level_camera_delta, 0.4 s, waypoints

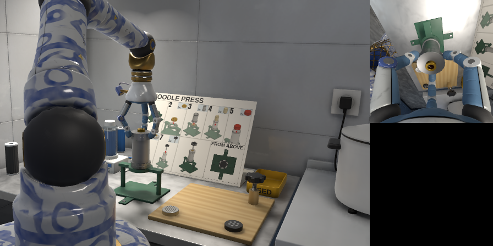R -120 233 1022, 0 100 0, 91 0 41, 55, tips 0 -36 146, 30 17 146, -30 19 147. Base. Camera 1202, 1 19 98, 100 -4 0

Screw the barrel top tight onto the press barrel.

R500499500500552500482t500515495i483492494m515486493 B500500500
